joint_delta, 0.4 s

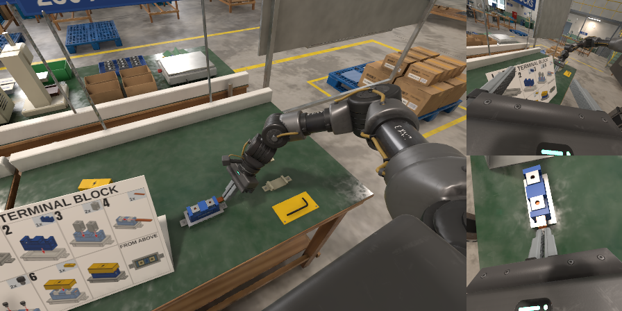R joints 76 48 -106 95 -38 12 -132, 504 -224 874, 2 57 -82, 100 -3 0, 4. L joints -17 61 40 112 -59 46 -121, 407 408 1172, 43 -90 -10, -90 -44 4, 110. Torso joints 811. Head -29 46. Camera 121 -39 1509, 61 -33 -72, -48 -88 0

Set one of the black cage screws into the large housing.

R495480507507501480520503 E501500
